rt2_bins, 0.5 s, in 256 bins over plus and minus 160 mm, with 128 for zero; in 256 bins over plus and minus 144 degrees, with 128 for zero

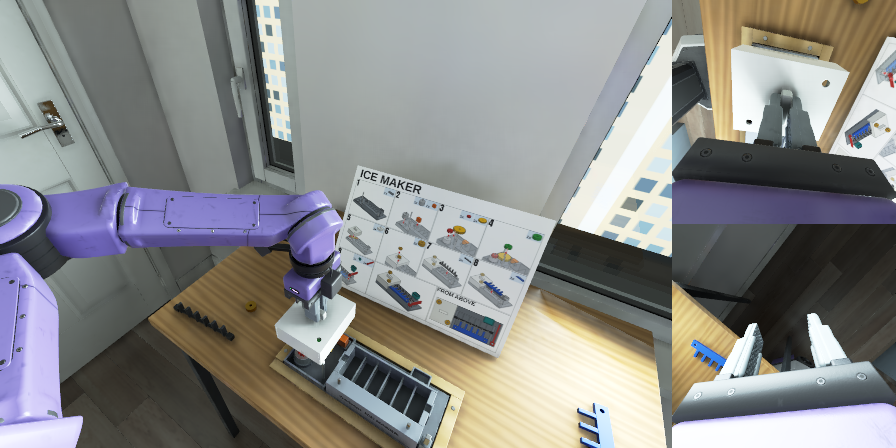R 309 -550 231, 23 -29 -93, -78 -62 0, 56. L 456 186 148, 2 1 -100, 97 -22 2, 11. Base. Camera 131 28 640, 73 27 -63, 34 -94 0

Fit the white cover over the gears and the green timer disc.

0 128 128 128 128 128 128 103 127 127 127 128 128 128 255 128 128 128
